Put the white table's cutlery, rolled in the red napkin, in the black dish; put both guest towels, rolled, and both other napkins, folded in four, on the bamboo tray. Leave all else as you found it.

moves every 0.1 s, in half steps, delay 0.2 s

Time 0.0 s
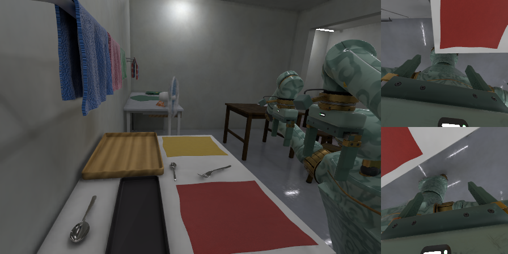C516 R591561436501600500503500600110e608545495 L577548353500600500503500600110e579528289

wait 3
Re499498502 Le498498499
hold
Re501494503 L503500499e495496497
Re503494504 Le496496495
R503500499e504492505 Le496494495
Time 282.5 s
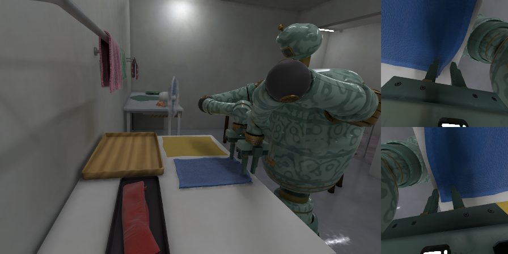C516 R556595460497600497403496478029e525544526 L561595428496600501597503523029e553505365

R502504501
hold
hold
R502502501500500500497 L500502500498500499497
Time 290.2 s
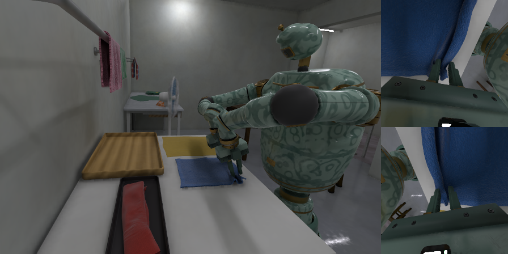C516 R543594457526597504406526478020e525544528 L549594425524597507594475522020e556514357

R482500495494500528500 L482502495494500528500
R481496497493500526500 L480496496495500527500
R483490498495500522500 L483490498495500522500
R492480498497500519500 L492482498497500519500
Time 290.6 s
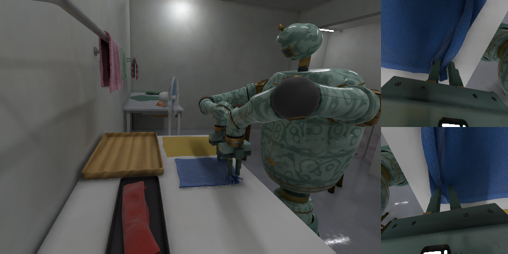C516 R540594456505600499403504478020e525543529 L545594424503600502597496522020e556511357

R503476499497500514500 L503476499497500514500
R512476502499500511500 L511476501497500510500
R519478503499500506500 L518480505498500508500
R525480504499500506500e495490493 L524482506499500506500
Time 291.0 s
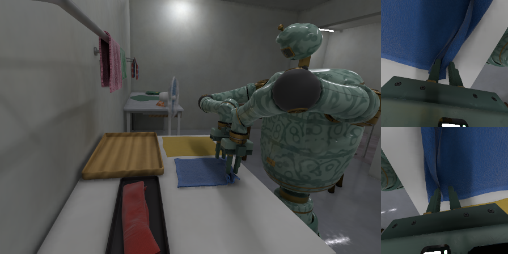C516 R539590456491600496403491478020e524539528 L544590424490600500597509523020e556506358

R528484506e495492493 L528484506
R523488504499500502500 L524488506499500502500
R517492502499500502500 L517492502499500502500
R510496503 L509496500
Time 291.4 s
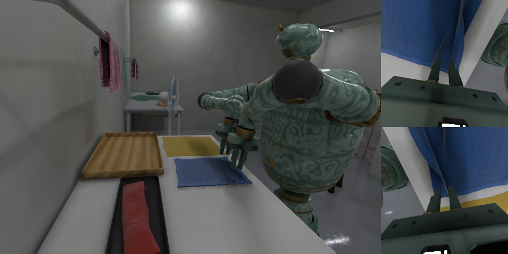C516 R544586457487599495403487478020e522537527 L549586425487599499597513522020e556502360

hold
hold
hold
hold
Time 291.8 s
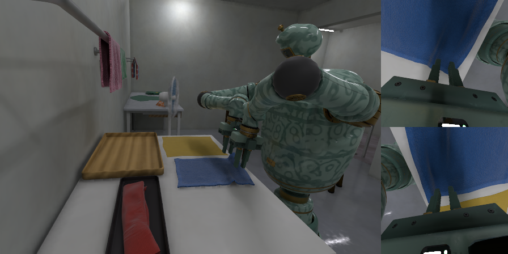C516 R545586458487599495403486478020e522536526 L551586425486599498596514522020e556502360

hold
R483500498501500498510 L484498496501500498510
R463498496502500496500 L464498492
R441498495501500494500 L441498486500500496500
R426498494501500494500 L426498485501500494500
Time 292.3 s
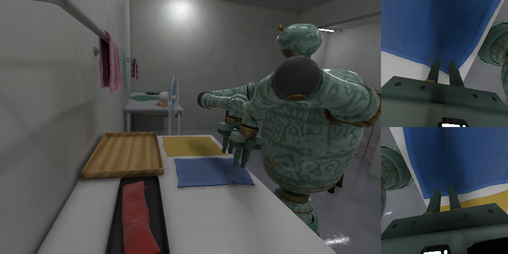C516 R543586457488599495403487478030e522536527 L548586425487599499597513522030e557502359

R419498494501500494500 L420498484502500492500
R417496493501500494500e504508502 L419498481502500492500
R418496492501500494500e502508492 L419498481501500494500
R420498493501500494500e499506486 L419498481501500494500
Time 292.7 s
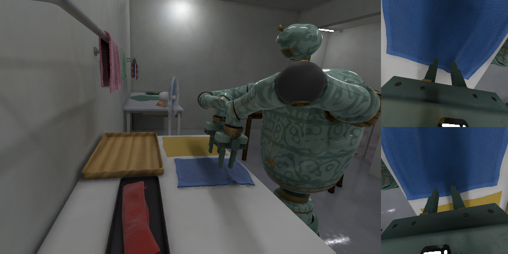C516 R527585456493600497403493478030e523537530 L532585421492600500597507522030e557506357

R420500493501500494500 L421498482501500494500
R419504490501500494500 L421504482501500494500
R423512490502500496500 L423512483503500495500
R431522489502500496500 L427522483502500496500
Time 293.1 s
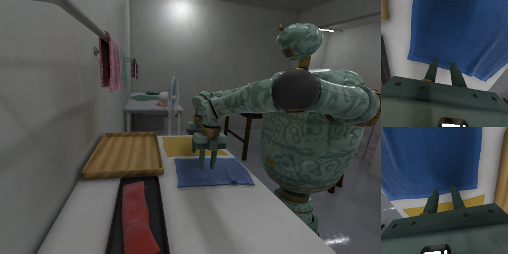C516 R509585454500600498402499478030e523538525 L514585417498600501597501522030e555510360

R440532488502500496500 L439532487499500497500
R455536491501500498500 L455536491499500497500
R473534495500500500500 L473534495
R487530495 L486530497
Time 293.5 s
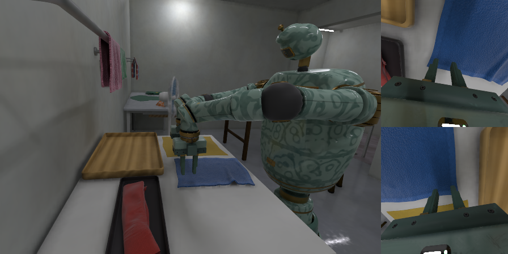C516 R494591451504600499403504478030e523541517 L500591414503600502597497522030e551518367

R497522496 L496520500
R500516500 L500514500
hold
R500504500 L502504501500500500500
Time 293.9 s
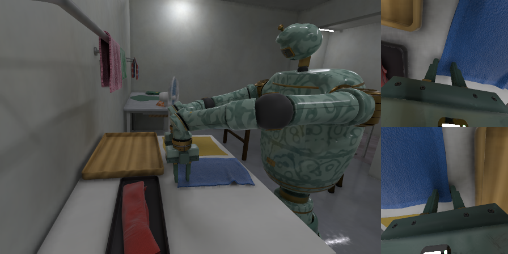C516 R491597450504600499403504478030e523544515 L496596413503600502597497522030e550522369

R500504500
hold
R500504500500500500497 L502504501500500500497
hold
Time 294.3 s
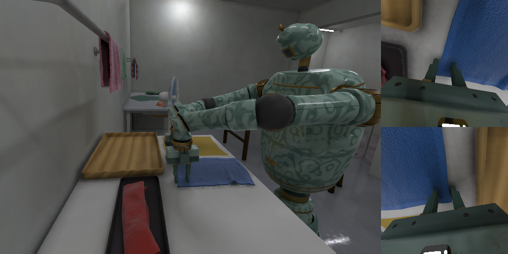C516 R491597450504600499403503478030e523544515 L497596413503600502597497522030e550522369

R500504500500500500497 L500504500500500500497
L500504500
R500504500502500501497 L500504500500500500497
hold
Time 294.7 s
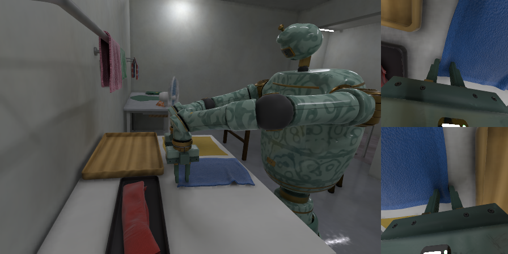C516 R491597450504600499403504478025e523544515 L497596413503600502597497522025e550522369

R500504500500500500497 L502504501500500500497
hold
R499504502499500502497 L500504500500500500497
hold
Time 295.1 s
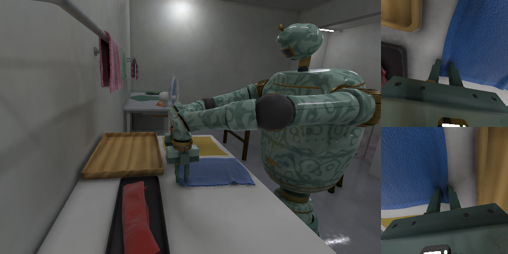C516 R491597450504600499403504478019e523544515 L497596413502600502597497522020e550522369

R500504500500500500497 L501504498500500500497
hold
R500504500502500501497 L501504498500500500497
hold
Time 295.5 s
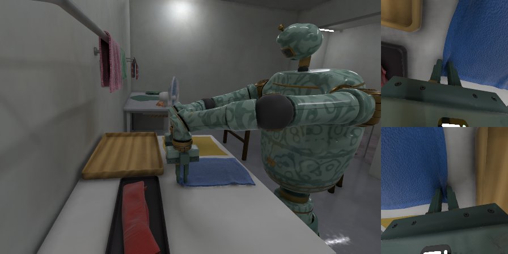C516 R491597450504600499403504478014e523544515 L497596413502600503597497522015e550522369

R500504500500500500497 L500504500498500499497
hold
R499504502499500502497 L502504501500500500497
hold
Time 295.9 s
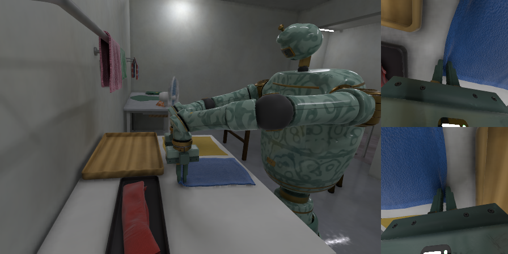C516 R491597450504600499403504478008e523544515 L496596413503600502597497522010e550522369

hold
hold
R498490499499500502500 L501490498499500502500
R496474498499500506507 L501474498500500504500
R496452498498500508500 L499454497500500509500
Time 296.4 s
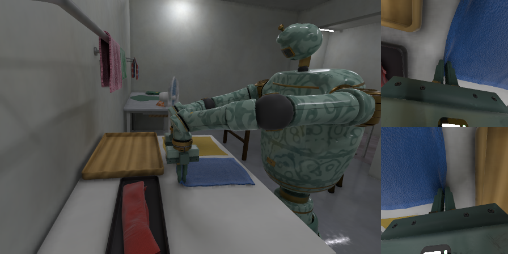C516 R491597450504600499403503478005e523544515 L497596413502600502597497522006e550522369

R495436497497500510500 L498438499500500512500e508454481
R493430496496500511500 L496432498500500512500
R490432497496500511500 L495434497499500511500
R487432495496500511500 L491432495498500512500
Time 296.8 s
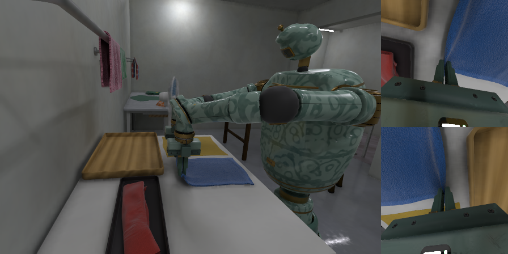C516 R490586450497600497403496478005e522538518 L496585413495600502597504522005e552513365

R485432494496500511500 L489432496498500512500
R485432494496500511500e496470500 L489432496499500511500
R485432494496500511500e496472495 L489434496499500511500
R485432494497500510500 L487434495499500511500
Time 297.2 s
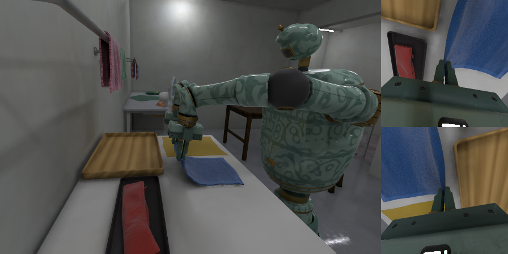C516 R487571449488599493403487478005e520530519 L494571412486599501597513522005e554505362

R485432494496500511500 L486434497499500511500
R484432496496500511500 L486432497499500511500
R484434496498500512500 L489432496498500512500
R487438495499498511500 L489438496499500511500
